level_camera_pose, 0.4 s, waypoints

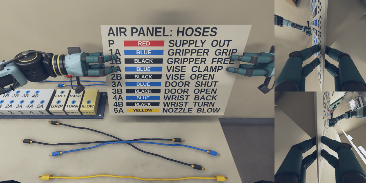R 294 290 316, -98 10 17, -20 -49 -85, 0, tips 19 -5 130, 19 7 130, -19 6 130, -19 -5 131. L -73 290 316, 98 10 18, -20 48 85, 0, tips 19 6 130, 19 -6 130, -19 -6 130, -19 6 130. Base. Head 0 54. Camera 556, 0 81 58, 100 0 0
R573573329402510517480451415000t500500500i500500500m500500500r500500500 L482572329598510518480548585000t500500500i500500500m500500500r500500500 B500500500 E500500

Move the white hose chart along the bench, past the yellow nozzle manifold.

R574591328402510518480451415000t500531476i500458459m500458459r500543455 L482590329598510518480548585000t500469477i500542461m500542462r500458456
